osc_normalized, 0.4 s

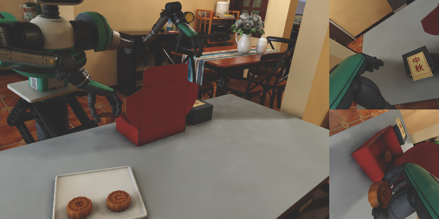R 432 -68 116, 37 -6 -93, 16 99 1, 53, tips 15 12 124, 21 81 125, 4 80 125, -12 75 122, -28 76 109. L 425 448 277, 0 0 -100, -100 0 0, 96, tips 15 12 123, 21 -106 124, 4 -106 125, -13 -107 122, -28 -104 102. Base. Camera 1079 -643 503, -53 76 -38, 80 59 6

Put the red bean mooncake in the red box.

[0.233, 0.540, -0.029, -0.005, -0.034, 0.069, 0.21, 0.000, 0.000, 0.000, 0.000, 0.000, 0.000, 0.000, 0.000, 0.000, 0.000, 0.000, 0.000, 0.000, 0.000, 0.000, 0.000, 0.000, 0.000, 0.000, 0.000, 0.000, -1.00, 0.000, 0.000, 0.000, 0.000, 0.000, 0.000, 0.000, 0.000, 0.000, 0.000, 0.000, 0.000, 0.000, 0.000, 0.000, 0.000, 0.000, 0.000]
